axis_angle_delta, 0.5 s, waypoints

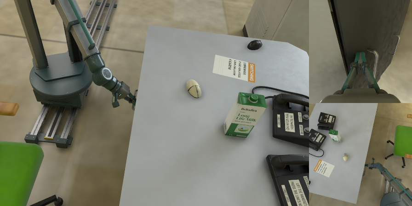R 681 302 213, 33 65 -69, -31 -61 -73, 0. Base. Camera 1464 -27 1211, -57 31 -76, 38 92 10

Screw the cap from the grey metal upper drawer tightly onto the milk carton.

position: 0.2 0.6 0.2; rotation: 0.93 -0.26 0.24 0.2
base: 0.0 0.0 0.0
